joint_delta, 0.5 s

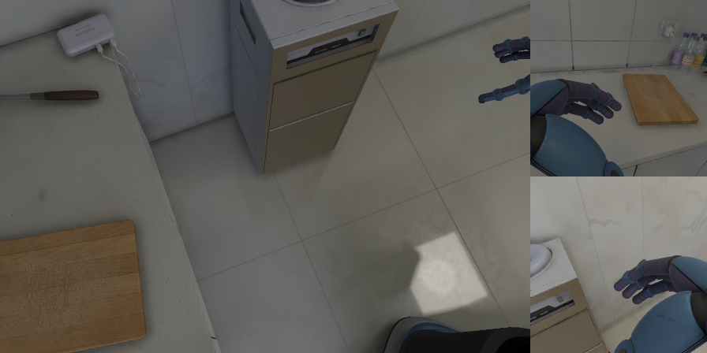R joints 58 106 -1 140 73 -101 147, 504 -513 1058, 75 3 -66, -3 -100 -8, 110, tips 15 -21 141, 23 104 142, 6 104 142, -11 105 137. L joints 125 52 -67 135 63 -100 137, 632 142 1069, 55 -51 -65, -69 -72 -2, 116, tips 15 27 139, 23 -111 142, 6 -111 142, -11 -112 137. Torso joints 113. Camera 741 131 1854, 10 -32 -94, -92 -40 4

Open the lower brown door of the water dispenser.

R505445440436477629279461t500521502i500479500m500478500r500478500 L503497498499498495493500
